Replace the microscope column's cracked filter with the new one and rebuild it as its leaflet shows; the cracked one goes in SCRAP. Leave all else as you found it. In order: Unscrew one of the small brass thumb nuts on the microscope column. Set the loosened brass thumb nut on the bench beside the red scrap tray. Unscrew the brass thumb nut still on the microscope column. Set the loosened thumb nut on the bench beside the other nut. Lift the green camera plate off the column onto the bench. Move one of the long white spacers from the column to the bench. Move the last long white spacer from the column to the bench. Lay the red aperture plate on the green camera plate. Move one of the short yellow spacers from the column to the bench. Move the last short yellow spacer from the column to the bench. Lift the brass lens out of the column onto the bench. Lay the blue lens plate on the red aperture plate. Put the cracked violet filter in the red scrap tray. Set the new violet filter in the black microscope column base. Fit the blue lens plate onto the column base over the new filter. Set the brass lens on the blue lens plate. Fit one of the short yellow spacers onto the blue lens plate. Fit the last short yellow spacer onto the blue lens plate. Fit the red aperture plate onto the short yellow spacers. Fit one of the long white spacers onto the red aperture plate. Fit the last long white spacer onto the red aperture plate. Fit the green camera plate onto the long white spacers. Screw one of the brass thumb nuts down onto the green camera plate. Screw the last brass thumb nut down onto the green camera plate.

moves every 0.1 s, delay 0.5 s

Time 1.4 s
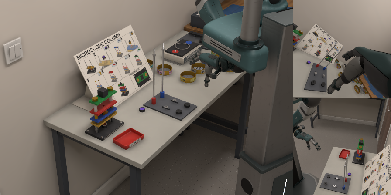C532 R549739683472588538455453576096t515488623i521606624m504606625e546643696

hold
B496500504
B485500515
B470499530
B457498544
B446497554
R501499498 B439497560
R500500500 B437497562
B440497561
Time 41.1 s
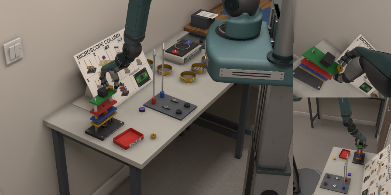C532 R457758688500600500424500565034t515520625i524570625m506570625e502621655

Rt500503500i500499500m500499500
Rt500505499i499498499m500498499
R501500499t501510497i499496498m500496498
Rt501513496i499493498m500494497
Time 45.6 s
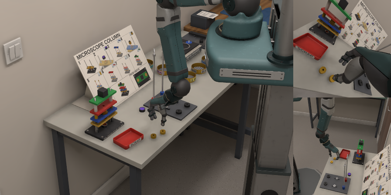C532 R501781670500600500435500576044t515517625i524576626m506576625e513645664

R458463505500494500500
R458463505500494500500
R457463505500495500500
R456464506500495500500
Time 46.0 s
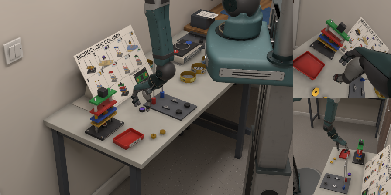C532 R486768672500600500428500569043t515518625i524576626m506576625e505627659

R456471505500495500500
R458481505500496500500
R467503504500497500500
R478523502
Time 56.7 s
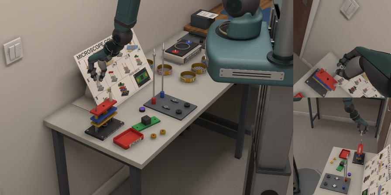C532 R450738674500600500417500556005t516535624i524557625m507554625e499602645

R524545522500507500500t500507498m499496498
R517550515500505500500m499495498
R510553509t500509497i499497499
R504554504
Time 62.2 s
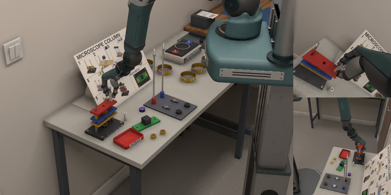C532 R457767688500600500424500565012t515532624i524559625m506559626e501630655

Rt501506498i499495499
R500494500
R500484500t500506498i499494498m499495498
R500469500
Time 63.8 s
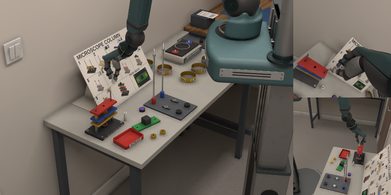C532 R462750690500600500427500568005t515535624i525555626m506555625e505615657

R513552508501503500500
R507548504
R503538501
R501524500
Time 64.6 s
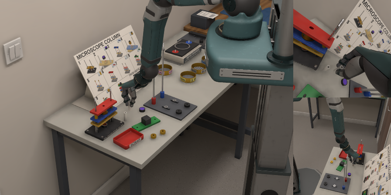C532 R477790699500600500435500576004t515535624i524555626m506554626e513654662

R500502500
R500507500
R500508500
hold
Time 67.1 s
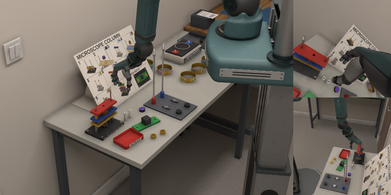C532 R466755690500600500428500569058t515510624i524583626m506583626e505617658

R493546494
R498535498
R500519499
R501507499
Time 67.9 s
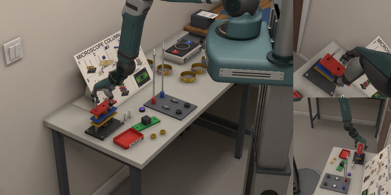C532 R450774677500600500418500558058t515511624i524583626m506583626e497638649

Ri500495500m500495500
Rt500504500i500495500m500495500
Rt500504500i500494500m500494500
Ri500494500m500494500
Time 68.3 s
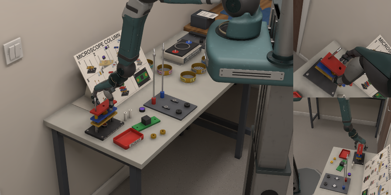C532 R450775677500600500418500558056t515512624i524582626m506582626e497638649

Rt500500499i500499500m500499500
Rt500506499i499497499m500497499
Rt501513498i499494499m500494498
Rt501517497i499491498m500491497
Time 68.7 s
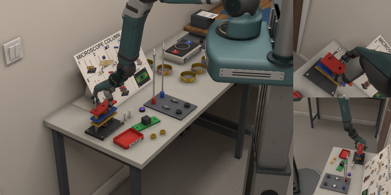C532 R450775677500600500418500558043t515518625i524576626m506576626e497638649

R501498500
R500489500t501517496i499490498m500490497
R500478500
R500463500t501516497
R500452500
R501449500
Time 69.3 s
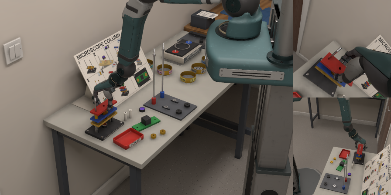C532 R450775677500600500418500558039t515520624i524574625m506574625e497638649

R504454500499501500500
R515468502499502499500
R527484505500504499500
R540500507500506500500
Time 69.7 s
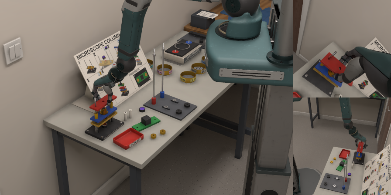C532 R450764678500600500418499558039t515520624i524574625m507574625e497624649

R548509508500508500500
R551514508500509500500
R551515509500509500500
R550519509500510500500
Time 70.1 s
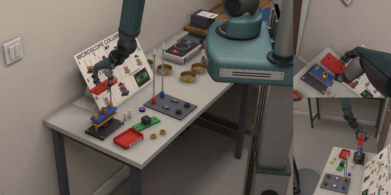C532 R454748678500600500420500559039t515520624i524574625m507574625e500610650

R548524509500510499500
R542533508500508499500
R533540506500507499500
R520546504
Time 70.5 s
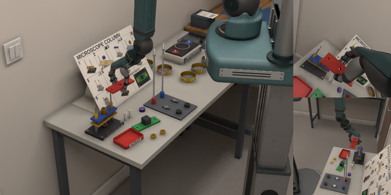C532 R473752681500600500427500568039t515520624i524574625m507574625e506612657

R510550502500502500500
R503551501
R502547501
R501536501
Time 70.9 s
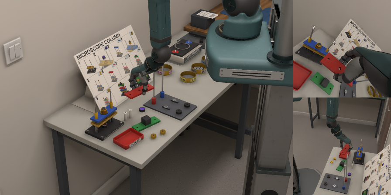C532 R492765684500600500437500577039t515520624i524574625m507574625e512624665

R501523500
R500511500
hold
hold
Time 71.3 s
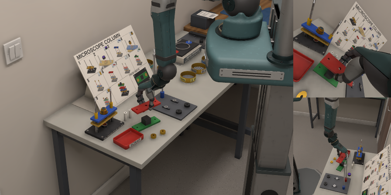C532 R495786684500600500438501579039t515520624i524574625m507574625e514645666

hold
R500499500t501513497i499493499m499494498
R500498500t500504500i500498500m500498500
Rt500499500i500501500m500501500
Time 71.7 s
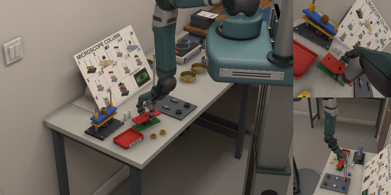C532 R495793684500600500438500579039t515520624i524574625m507574625e515652664

R500496500t500497500i500503500m500503500
R500486500t500496500i500505500m500505500
R497474499t500494500i500506500m500506500
R488463496500497500500t500496500i500504500m500504500
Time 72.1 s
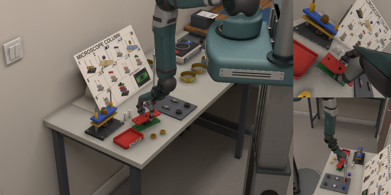C532 R495792684500600500438500579039t515519624i524574625m506574625e515651665

R478456492500494500500
R467456488500492500500
R460460486500490500500
R456464485500490500500
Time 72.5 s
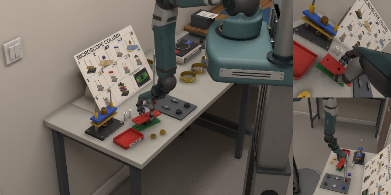C532 R495788684500600500438500579047t515516624i524578625m506578625e514646665

R454465484500490500500
R453466484499490500500
R453466483499491500500
R453467483500491500500
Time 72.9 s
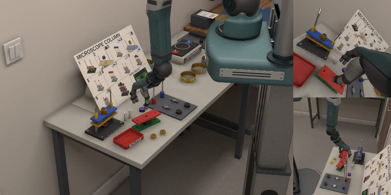C532 R485771681500600500432500573053t515513624i524580625m506581625e507629661

R453471483500491500500
R455484484500492500500
R461501486500494500500
R474526490500496500500
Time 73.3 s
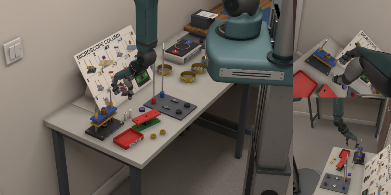C532 R466757675500600500422500562053t515513624i524580625m506581625e500615651

R487545494
R496556497
R499556499500500501500
R501548500
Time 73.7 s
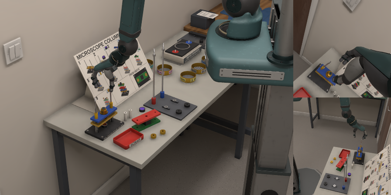C532 R448748669500600500415500553053t515513624i524580625m506581625e495612643

R501536500
R501519501
R501507500
hold
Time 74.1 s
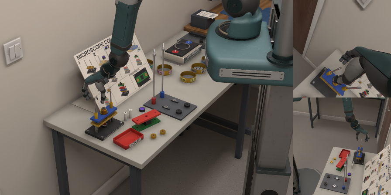C532 R443766667501600500414501550053t515513624i524580625m506581625e492632642

hold
Rt500506500i500495500m500495500
hold
Rt500506500i500495500m500495500
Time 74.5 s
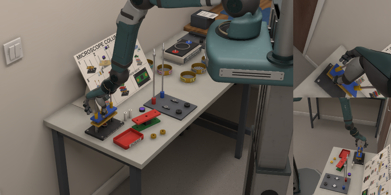C532 R443778667500600500414500550053t515513624i524580625m506581625e493642642

Rt500505500i500495500m500495500
Rt500504500i500495500m500495500
Rt500504500i500495500m500495500
Rt500504500i500495500m500495500
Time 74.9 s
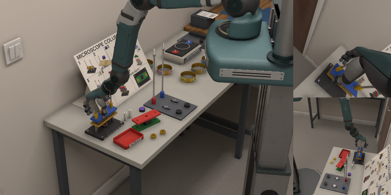C532 R443778667500600500414500550048t515515624i524578625m506578625e493642642

Rt500504500i500495500m500495500
Rt500505500i500495500m500495500
Rt500505500i500495500m500495500
Rt500505500i500495500m500495500
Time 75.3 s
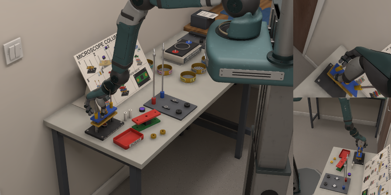C532 R443778667500600500414500550036t515521625i524572625m506572625e493642642

Rt500505500i500495500m500495500
Rt500505500i500495500m500495500
Rt500505500i500495500m500495500
Rt500505500i500494500m500495500
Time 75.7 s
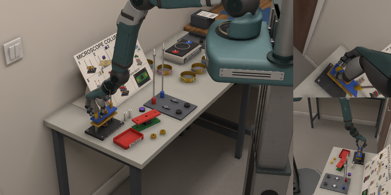C532 R443778667500600500414500550024t515527625i524565625m506565625e493642642

Rt500505500i500494500m500495500
Rt500505500i500499500m500499500
Rt500503499i499498499m500498499
Rt500507497i499497498m500497498
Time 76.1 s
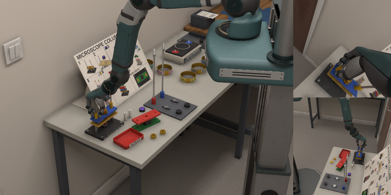C532 R443778667500600500414500550013t515532625i524560626m506560626e493642642

Rt501510496i498494498m499494497
hold
Ri499494498
R500498500t500509497m500495498
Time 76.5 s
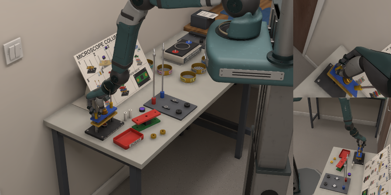C532 R443778667500600500414500550007t515535625i524557626m506557626e493642642

R500488500
R500476501
R500461501
R500449500
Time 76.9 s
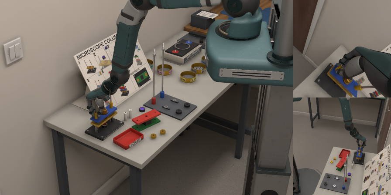C532 R443778667500600500414500550005t516537624i524556626m506556625e493642642

R500443500
R500443500
R501448502
R504457507500502500500
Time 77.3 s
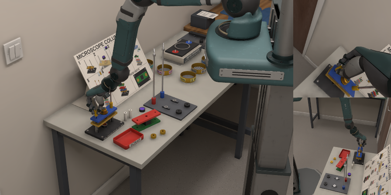C532 R443772667500600500414500550004t516536624i524555625m506556625e493633643

R511474520500505500500
R518492534500508499500
R523507544500510499500
R525515548500510500500
